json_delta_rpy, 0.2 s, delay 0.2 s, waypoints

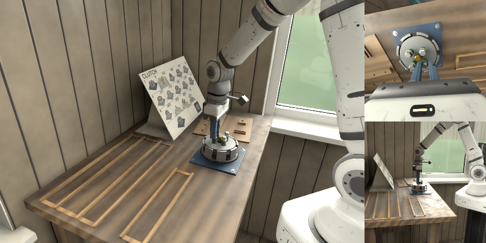R 178 -431 103, 0 -1 -100, 76 65 -1, 17. Base. Camera 540 220 507, -31 -84 -44, -94 34 1

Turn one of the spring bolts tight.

{"arm": {"position": {"x": -2.5, "y": -3.1, "z": 31.9}, "rotation": {"roll": 0.1, "pitch": 0.0, "yaw": 16.0}}, "base": {"forward": -0.2, "left": -0.1, "turn_left": 0.1}}
